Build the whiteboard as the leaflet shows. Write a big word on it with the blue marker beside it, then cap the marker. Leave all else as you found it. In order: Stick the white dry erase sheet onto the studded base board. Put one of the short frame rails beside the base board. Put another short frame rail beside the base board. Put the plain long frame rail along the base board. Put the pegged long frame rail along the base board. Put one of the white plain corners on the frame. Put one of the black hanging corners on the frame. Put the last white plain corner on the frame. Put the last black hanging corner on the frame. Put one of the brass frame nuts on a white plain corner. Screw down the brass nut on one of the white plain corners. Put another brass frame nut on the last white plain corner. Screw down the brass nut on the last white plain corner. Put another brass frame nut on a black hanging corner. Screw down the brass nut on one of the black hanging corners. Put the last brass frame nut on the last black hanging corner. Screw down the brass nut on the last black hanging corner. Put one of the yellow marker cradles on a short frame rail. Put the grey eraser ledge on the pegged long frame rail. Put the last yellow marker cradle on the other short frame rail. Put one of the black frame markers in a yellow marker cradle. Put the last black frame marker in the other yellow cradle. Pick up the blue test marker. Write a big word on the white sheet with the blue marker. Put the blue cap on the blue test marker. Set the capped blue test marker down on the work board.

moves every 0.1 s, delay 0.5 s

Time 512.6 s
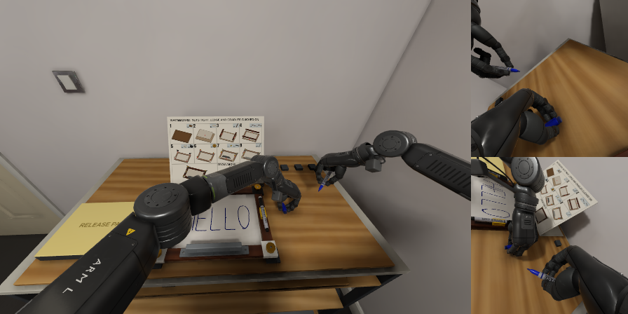C536 R579598350500600500428500569006t515536624i523557626m507557625r490543556l478542551e627555264 L547624342500600500400500494012t515470626i524443625m506443625r490460565l478461559e463567294 E492530

hold
Rt502522491i498488495 Lr500499497l500499498
Lt501489497i500505498m499504498r500500499l500500499
Lt501500500i500501500m500501500r500500501l500500501
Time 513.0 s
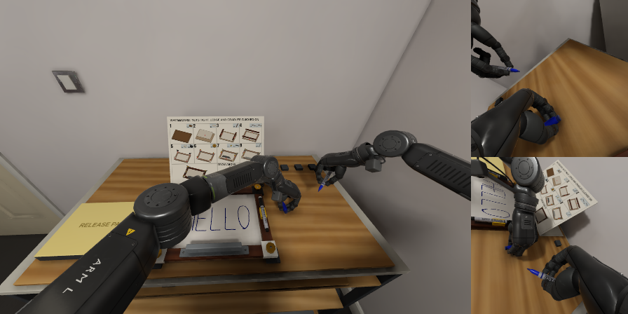C536 R579598350500600500428500569006t516536624i523557626m507557625r490543556l478542551e627555264 L547625342500600500400500494009t515468625i523443625m507444625r490460561l479460555e463567294 E492530

Lt500501500i500499500m500499500
Lt500502500i499498500m500498500
Lt500502500i499498500m500498500
Lt500503500i500497500m500497500
Lt500508500i500492500m500492500r500500502l500500502
